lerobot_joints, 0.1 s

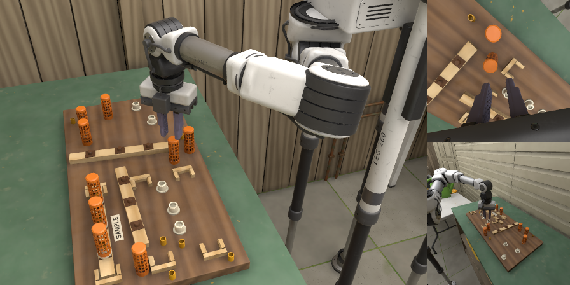R joints -69 106 80 135 72 85 61, 568 -10 131, 0 0 -100, -79 61 0, 23. Torso joints 627. Base. Camera 708 753 702, -24 -75 -62, -95 30 0
{"j1.pos": -69.0, "j2.pos": 106.1, "j3.pos": 80.2, "j4.pos": 135.3, "j5.pos": 71.7, "j6.pos": 85.0, "j7.pos": 60.9, "grip.pos": 21, "t1.pos": 626.8, "forward.pos": 0.0, "left.pos": 0.0, "turn_left.pos": 0.0}

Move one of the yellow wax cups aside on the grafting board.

{"j1.pos": -75.1, "j2.pos": 104.7, "j3.pos": 82.0, "j4.pos": 132.0, "j5.pos": 73.6, "j6.pos": 86.0, "j7.pos": 61.6, "grip.pos": 21, "t1.pos": 626.9, "forward.pos": -0.2, "left.pos": 0.2, "turn_left.pos": 0.0}
